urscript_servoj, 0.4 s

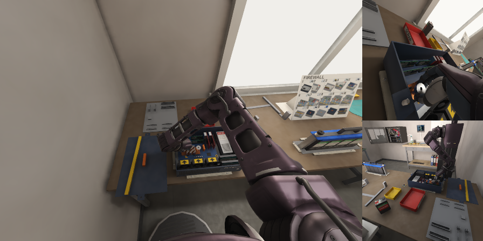R joints 88 12 -134 98 64 -81 161, 455 -99 59, 0 0 -100, 45 -89 0, 18, tips 12 24 104, 20 55 106, 5 54 105, -9 35 47, -18 35 43. Torso joints 762. Base. Head -12 48. Camera 128 -19 662, 65 -14 -74, -21 -98 0
servoj([1.5280, 0.2069, -2.3319, 1.7057, 1.1181, -1.4191, 2.8093])
rq_move(198)
set_thumb([0.012, 0.024, 0.104])
set_index([0.020, 0.055, 0.106])
set_middle([0.005, 0.054, 0.105])
set_ring([-0.009, 0.035, 0.047])
set_little([-0.018, 0.035, 0.043])
set_torso([0.762])
set_base([0.000, 0.000, 0.0000])
set_head([-0.2106, 0.8366])

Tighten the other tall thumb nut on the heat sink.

servoj([1.5508, 0.2145, -2.3584, 1.7492, 1.0669, -1.3897, 2.7750])
rq_move(189)
set_thumb([0.012, 0.021, 0.104])
set_index([0.020, 0.057, 0.106])
set_middle([0.005, 0.056, 0.105])
set_torso([0.760])
set_base([0.000, 0.000, -0.0003])
